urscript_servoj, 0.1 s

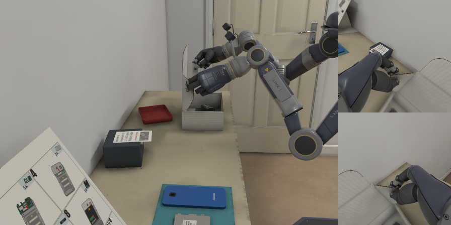R joints 41 55 -52 103 18 -75 100, 637 -204 1032, 65 52 -55, 63 -78 0, 0, tips 15 40 124, 24 52 126, 7 54 125, -9 41 57, -21 40 52. L joints 1 45 -26 99 -11 -84 96, 635 75 1031, 66 -51 -55, -61 -79 0, 0, tips 15 -41 123, 24 -53 125, 6 -55 124, -10 -41 57, -21 -40 52. Torso joints 501. Base. Camera 558 1099 1343, 14 -92 -37, -99 -14 -4
servoj([0.7163, 0.9579, -0.9028, 1.7972, 0.3163, -1.3004, 1.7465]) # right
rq_move(255) # right
set_thumb([0.015, 0.040, 0.124]) # right
set_index([0.024, 0.052, 0.126]) # right
set_middle([0.007, 0.054, 0.125]) # right
set_ring([-0.009, 0.041, 0.057]) # right
set_little([-0.021, 0.040, 0.052]) # right
servoj([0.0184, 0.7910, -0.4553, 1.7337, -0.1922, -1.4579, 1.6826]) # left
rq_move(255) # left
set_thumb([0.015, -0.041, 0.123]) # left
set_index([0.024, -0.053, 0.125]) # left
set_middle([0.006, -0.055, 0.124]) # left
set_ring([-0.010, -0.041, 0.057]) # left
set_little([-0.021, -0.040, 0.052]) # left
set_torso([0.501])
set_base([0.000, 0.000, 0.0000])

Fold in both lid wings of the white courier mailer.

servoj([0.6144, 0.9711, -0.9503, 1.8409, 0.1356, -1.4784, 1.9272]) # right
set_thumb([0.017, 0.050, 0.121]) # right
set_index([0.022, 0.045, 0.124]) # right
set_middle([0.006, 0.047, 0.122]) # right
set_ring([-0.010, 0.042, 0.057]) # right
servoj([-0.0839, 0.8312, -0.5124, 1.6953, -0.3584, -1.5990, 1.8392]) # left
set_thumb([0.017, -0.050, 0.120]) # left
set_index([0.022, -0.048, 0.124]) # left
set_middle([0.005, -0.047, 0.120]) # left
set_ring([-0.010, -0.042, 0.056]) # left
set_little([-0.021, -0.041, 0.051]) # left
set_base([0.000, 0.000, -0.0004])
